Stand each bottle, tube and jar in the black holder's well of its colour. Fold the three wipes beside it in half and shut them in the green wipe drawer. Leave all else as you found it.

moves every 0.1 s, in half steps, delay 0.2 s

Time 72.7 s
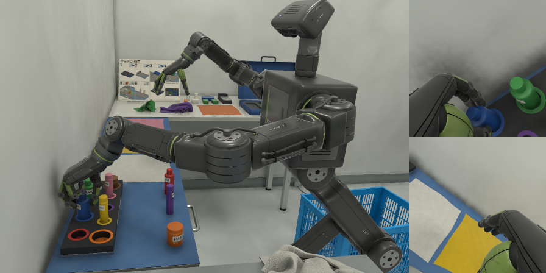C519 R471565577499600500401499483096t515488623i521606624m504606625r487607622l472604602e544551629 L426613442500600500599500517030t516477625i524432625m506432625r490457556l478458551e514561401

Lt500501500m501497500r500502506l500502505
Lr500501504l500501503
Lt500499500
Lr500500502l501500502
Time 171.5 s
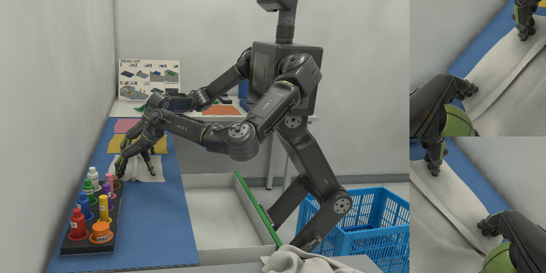C519 R439624558508600503409508460093t515491624i521603625m505595626r487604622l472602604e500584631 L447626515509600499599491493096t515509624i521398625m504397625r488397622l472399604e529575468

R487502501m499512499 L490498499
R489500501 L492498498m501500500
R489500501m499509499 L492498498
R490502499 L490498499
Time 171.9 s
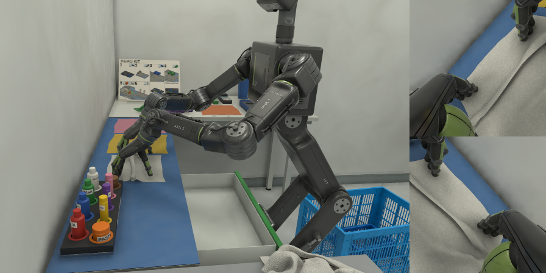C519 R437624558507600503409508460096t515491624i521603625m504601625r487604622l472602604e499583630 L444626515509600499599491493096t515509624i521398625m503397625r488397622l472399604e527575469

R490502499 L490498499
R490500499m500505500 L492498500
R488500499 L492498500
R488502499m500504500 L490498499
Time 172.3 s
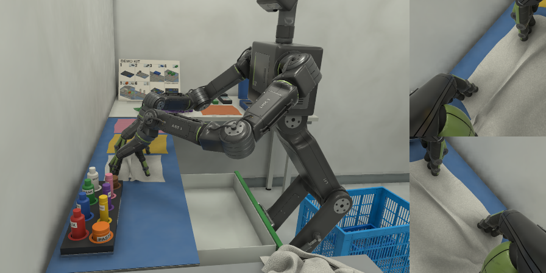C519 R435624557507600503409508460096t515491624i521603625m504604625r487604622l472602604e498582629 L442626515509600499599491493096t515509624i521398625m504398625r488397622l472399604e526575470

R490502499 L490498499
R489502501m500504500 L490498498
R489502501 L492498498
R489502501 L492498500
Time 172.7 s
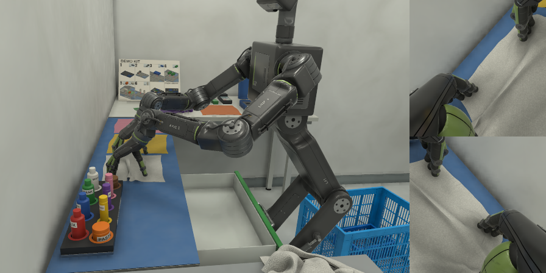C519 R433624557507600503409508460096t515491624i521603625m504604625r487604622l472602604e497582627 L440626514509600499599491493096t515509624i521398625m504397625r488397622l472399604e525574471

R490502499m499505500 L492498500
L494498500
hold
R499502504m500506499
